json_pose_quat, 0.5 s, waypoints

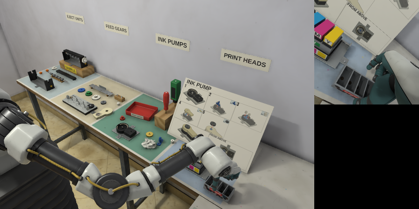R 480 -645 72, 0 0 -100, 100 -2 0, 48, tips 15 4 125, 15 89 125, 6 44 74, -10 40 66, -21 39 59. Base. Camera -110 -838 803, 64 54 -55, 64 -77 -2
{"arm": {"position": [0.480, -0.645, 0.072], "rotation": [0.000, -0.713, -0.701, -0.001], "gripper": 0.048, "thumb": [0.015, 0.004, 0.125], "index": [0.015, 0.089, 0.125], "middle": [0.006, 0.044, 0.074], "ring": [-0.010, 0.040, 0.066], "little": [-0.021, 0.039, 0.059]}, "base": [0.000, 0.000, 0.000]}

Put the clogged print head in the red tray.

{"arm": {"position": [0.480, -0.646, 0.037], "middle": [0.007, 0.043, 0.074], "ring": [-0.010, 0.041, 0.066], "little": [-0.022, 0.039, 0.059]}}
